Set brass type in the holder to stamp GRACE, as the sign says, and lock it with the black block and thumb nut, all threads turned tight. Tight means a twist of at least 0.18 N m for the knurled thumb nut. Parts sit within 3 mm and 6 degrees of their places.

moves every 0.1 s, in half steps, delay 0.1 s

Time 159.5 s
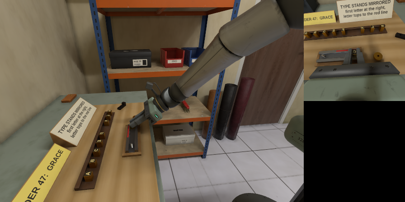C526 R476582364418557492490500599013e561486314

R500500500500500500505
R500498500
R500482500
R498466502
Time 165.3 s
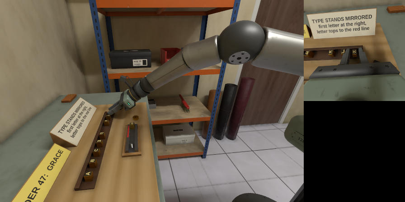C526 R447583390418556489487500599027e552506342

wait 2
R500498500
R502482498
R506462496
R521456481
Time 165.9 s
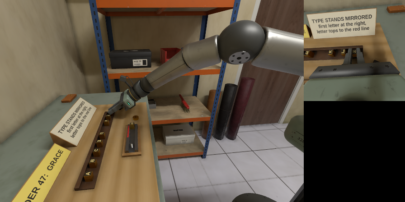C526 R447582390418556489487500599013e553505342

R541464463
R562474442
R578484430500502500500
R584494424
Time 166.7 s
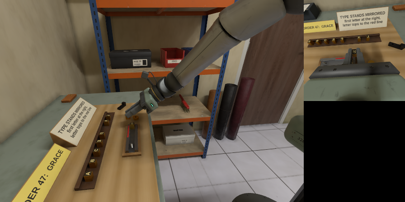C526 R475572366418556490488500599013e564479318

R568522438
R545528457
R525528477
R510518492
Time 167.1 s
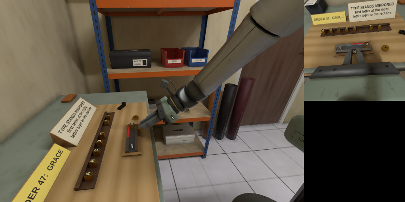C526 R489576352417556491489500599013e569476307

R504506498
hold
R500500500500502500500
hold
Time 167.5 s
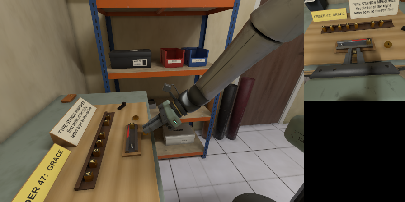C526 R491579351417556491489500599013e569477306

hold
R500510500
R500520500
R498520500
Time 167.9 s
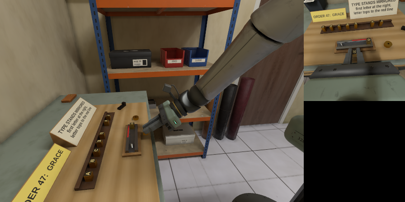C526 R491580351417556492490500600013e568478306

R500516500
R500510500
R500506500
hold
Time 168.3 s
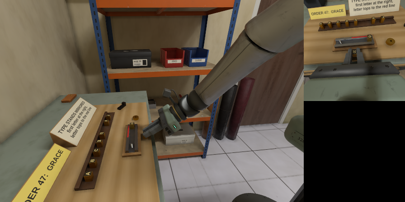C526 R490583351417556492490500600013e567481305

hold
hold
R500500500500500500512
hold
hold
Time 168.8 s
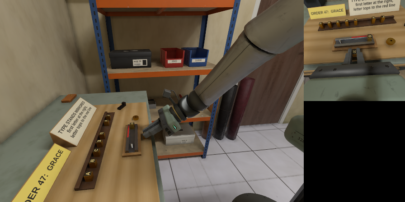C526 R490584351417556492490500600021e566481305

hold
R500490500
R500472500
R500468500500500492500
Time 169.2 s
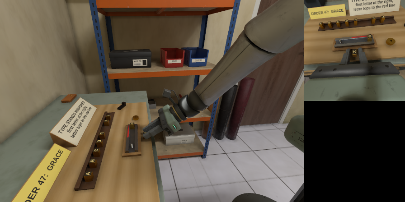C526 R490583351417556492490500600025e567481305

R500476498501500478500
R500486498503498466504
R502492500505498460500
R502496502505500458500e517470527
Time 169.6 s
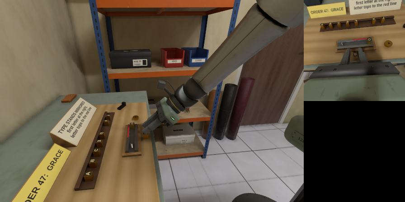C526 R490578351427567492489501599025e572471308

R500496502505500458503e504496498
R500502500505500452500e487530466
R502508498506500446500
R504514502505500452500
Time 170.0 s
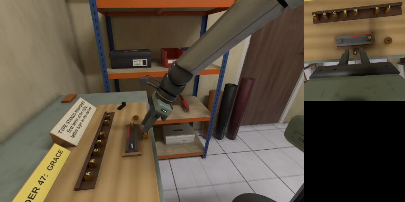C526 R490577351452588494489500599032e573470308

R506518504505502466500
R504518502503502482500
hold
hold
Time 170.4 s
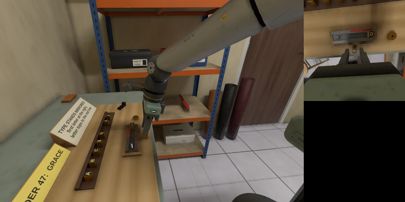C526 R491580351477597498490500599032e568480304

hold
R500502498
R500510498
R500520498
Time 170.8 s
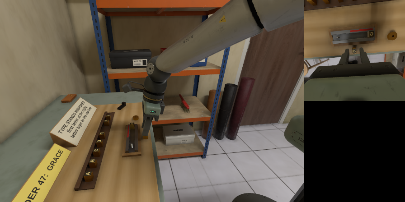C526 R491581351477597498490500599032e567481304

R500520500
R500516500
R500512500
R500508500500500500477
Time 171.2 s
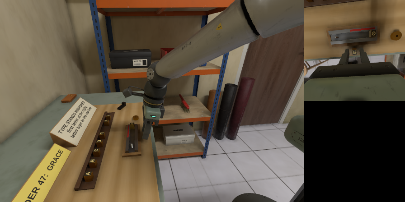C526 R491585351477597498490500599032e566482304

hold
hold
hold
R500496500
R500480500500502498500
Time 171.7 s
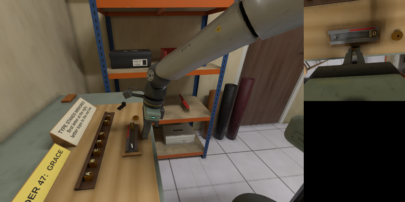C526 R491585351477597498490500599013e566483304

R500464500498508498500
R494464502494530496500
R490470508490554492500
R488480510486578486500
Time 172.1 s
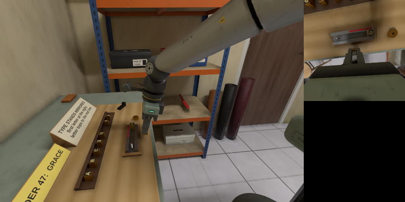C526 R491579352479598498501502600014e567482303

R486488512486594486500
R486494512488602486500
R488496510490604484500e476552501
R488498510492602484500
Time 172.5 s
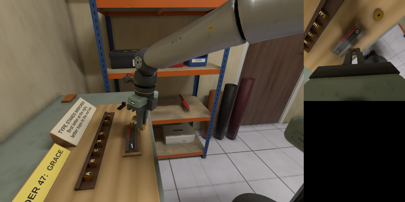C526 R488576354489599499564508577014e563490303

R486502508496604486500
R488500508500606486500
R490500508502604486500
R488500506504604488500
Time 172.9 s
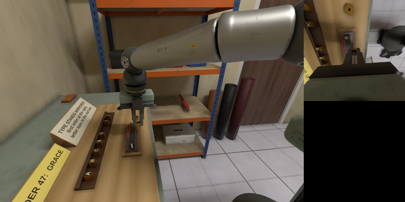C526 R485576356501600501600499508014e558500305

R488500506506604488500
R488500504510604486500
R488502504514602486500
R488502502516598488500
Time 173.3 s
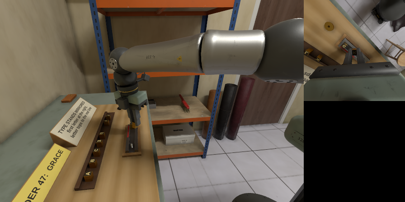C526 R482576357512599501575492435014e554509312

R488502502516588490500
R490504502512566492500
R494504500508544494500
R496502500504524498500
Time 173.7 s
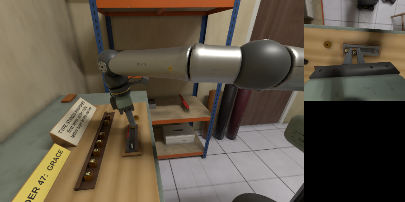C526 R480577357521598503521498402014e551516321

hold
hold
hold
R500510500
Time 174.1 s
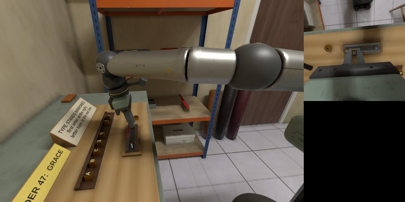C526 R479577357522597502510500401014e551517324

R500520500
R500522500
R500518500
R500514500
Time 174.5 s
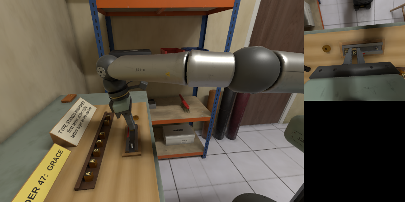C526 R479580357522597502510500401014e550518323

R500510500
R500506500
R500504500
hold
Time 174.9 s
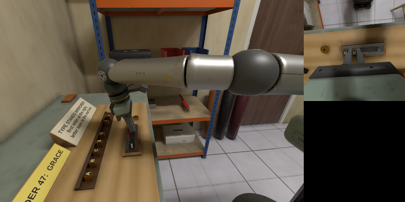C526 R479583357522597502510500401014e550520323

hold
hold
R500500500500500500510
R500500500500500500505
